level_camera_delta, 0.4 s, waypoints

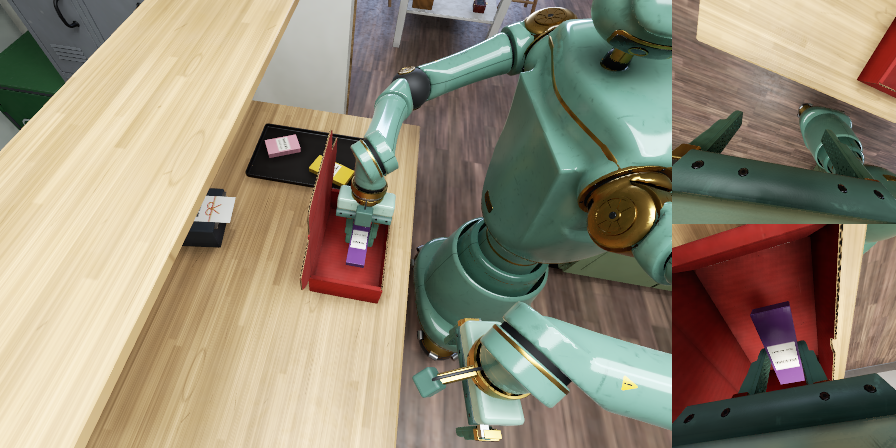R 76 661 378, -4 97 -25, 98 0 -19, 38. L 198 539 71, 0 100 0, 3 0 100, 110. Base. Camera 731, 3 85 53, 100 -4 0

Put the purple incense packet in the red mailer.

R500549501499499500462 L500500500 B500500500
